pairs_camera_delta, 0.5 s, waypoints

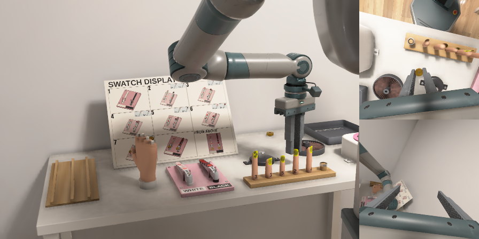R 515 -404 1173, -89 -1 45, 36 -61 70, 128. L 353 91 1314, 4 96 26, -83 18 -53, 25. Camera 498, -4 -96 -26

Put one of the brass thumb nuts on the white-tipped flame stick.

R: position x=+0 y=+0 z=+0 rotation rx=+0.1 ry=+0.0 rz=+0.0 | L: position x=-36 y=-23 z=-4 rotation rx=-0.4 ry=-6.2 rz=-1.6 grip=-25
